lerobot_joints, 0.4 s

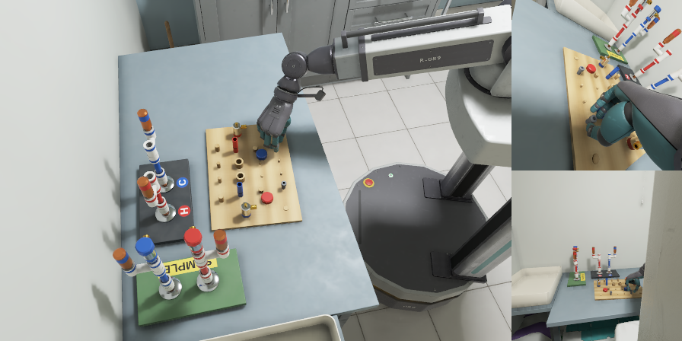R joints -1 74 41 38 -62 -78, 584 120 860, -1 0 -100, 43 90 0, 19, tips 15 31 122, 24 67 123, 6 63 123, -8 32 78, -18 32 70. Torso joints 702. Base. Camera 535 835 1803, 9 -54 -84, -99 -13 -2
{"j1.pos": -1.4, "j2.pos": 74.2, "j3.pos": 41.2, "j4.pos": 37.9, "j5.pos": -61.8, "j6.pos": -77.6, "grip.pos": 20, "thumb_x.pos": 14.9, "thumb_y.pos": 31.4, "thumb_z.pos": 122.0, "index_x.pos": 23.6, "index_y.pos": 67.0, "index_z.pos": 122.6, "middle_x.pos": 6.1, "middle_y.pos": 63.4, "middle_z.pos": 122.5, "ring_x.pos": -8.3, "ring_y.pos": 31.5, "ring_z.pos": 78.0, "little_x.pos": -18.3, "little_y.pos": 32.1, "little_z.pos": 70.2, "t1.pos": 701.9, "forward.pos": 0.0, "left.pos": 0.0, "turn_left.pos": 0.0}

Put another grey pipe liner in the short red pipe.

{"j1.pos": -1.3, "j2.pos": 74.2, "j3.pos": 41.5, "j4.pos": 37.9, "j5.pos": -61.8, "j6.pos": -77.7, "grip.pos": 8, "thumb_x.pos": 15.0, "thumb_y.pos": 38.2, "thumb_z.pos": 122.1, "index_x.pos": 23.6, "index_y.pos": 62.7, "index_z.pos": 122.6, "middle_x.pos": 6.1, "middle_y.pos": 56.3, "middle_z.pos": 123.1, "ring_x.pos": -8.5, "ring_y.pos": 30.8, "ring_z.pos": 76.9, "little_x.pos": -18.1, "little_y.pos": 32.3, "little_z.pos": 70.7, "t1.pos": 701.9, "forward.pos": 0.0, "left.pos": 0.0, "turn_left.pos": 0.0}
